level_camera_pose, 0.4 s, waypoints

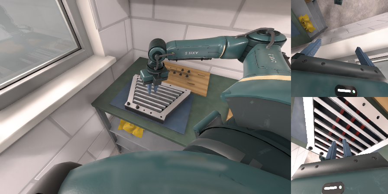R 34 382 404, -4 99 10, 94 0 34, 20. L -386 159 100, 0 100 0, -82 0 -57, 110. Base. Head -35 47. Camera 471, 0 73 68, 100 0 0
R508596351496599510594500534020 L403540275500600500418500443110 B500500500 E500500

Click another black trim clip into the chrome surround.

R536596381499600504594500534020
